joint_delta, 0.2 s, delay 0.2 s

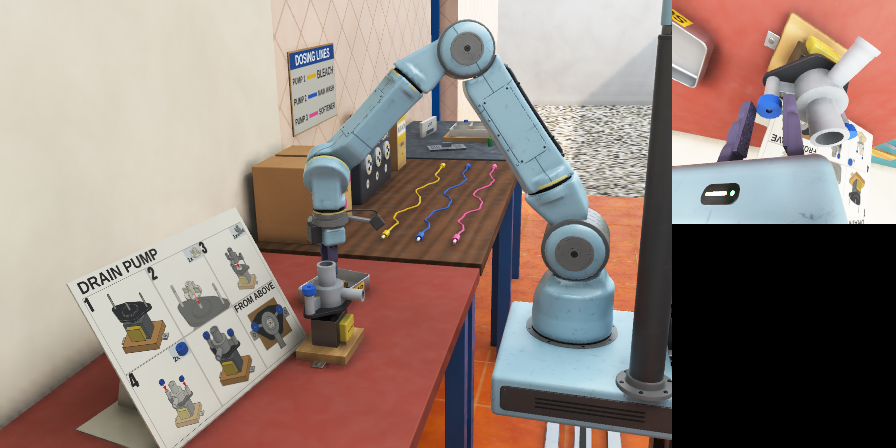R joints 1 25 18 112 -25 51 -30, 504 103 152, 1 0 -100, -64 77 0, 33. Torso joints 545. Base. Camera 51 1283 643, 33 -89 -30, -94 -33 -5

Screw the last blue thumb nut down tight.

R618513637517412508061500 B500500500
